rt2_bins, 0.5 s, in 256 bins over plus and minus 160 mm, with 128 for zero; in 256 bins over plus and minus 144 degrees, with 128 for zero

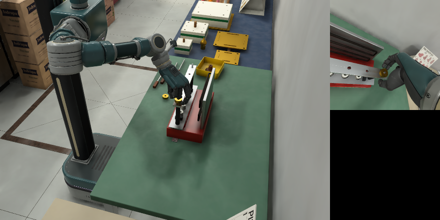R 538 -226 195, 1 -4 -100, 93 -35 2, 39, tips 15 20 124, 23 73 125, 6 74 125, -10 40 66, -22 39 60. Base. Camera 733 -1131 918, -20 74 -65, 96 27 1

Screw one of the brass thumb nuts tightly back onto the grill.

0 129 128 128 128 128 128 180 128 134 128 128 125 128 128 123 128 128 128 128 128 128 128 128 128 128
